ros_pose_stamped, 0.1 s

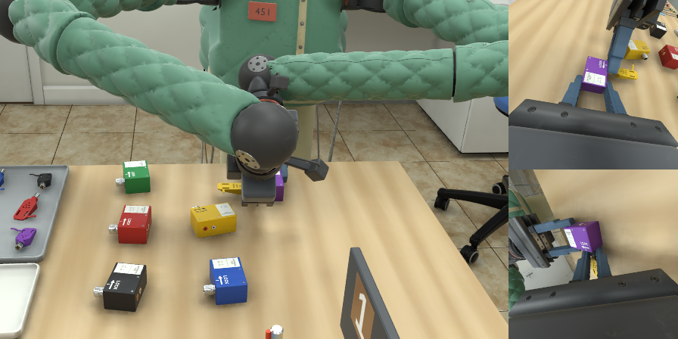R 747 -75 824, -67 -3 -74, 74 3 -67, 12. L 695 -47 820, 86 5 -50, 5 -100 0, 40. Camera 1658 -117 1337, -88 4 -47, 3 100 4
right_pose: {position: {x: 0.7467, y: -0.0752, z: 0.8243}, orientation: {x: -0.647, y: -0.673, z: 0.259, w: 0.247}}
right_gripper: {position: 0.0122}
left_pose: {position: {x: 0.6951, y: -0.0470, z: 0.8203}, orientation: {x: -0.867, y: -0.023, z: -0.498, w: 0.016}}
left_gripper: {position: 0.0396}

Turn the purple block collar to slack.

right_pose: {position: {x: 0.7459, y: -0.0759, z: 0.8233}, orientation: {x: -0.656, y: -0.683, z: 0.233, w: 0.221}}
right_gripper: {position: 0.0272}
left_pose: {position: {x: 0.6950, y: -0.0467, z: 0.8205}, orientation: {x: -0.866, y: -0.023, z: -0.500, w: 0.015}}
left_gripper: {position: 0.0297}
